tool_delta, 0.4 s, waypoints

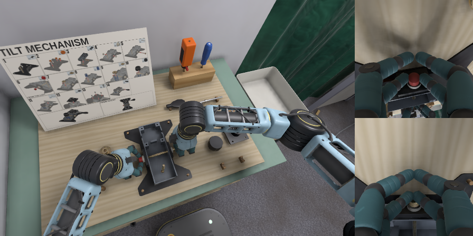R 84 645 235, 0 100 0, 34 0 -94, 0, tips 19 -6 131, 19 7 130, -19 5 131, -19 -8 131. L -78 654 177, 30 90 31, -33 -21 92, 1, tips 19 10 129, 19 -8 128, -19 -14 130, -19 15 130. Base. Camera 692, 9 87 48, 99 -11 0

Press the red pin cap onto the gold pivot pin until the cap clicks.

R500500500500500500501t500501499i500496499m500497498r500503498 L499502499500500500517t500510502i500489502m500495500r500504500 B500500500
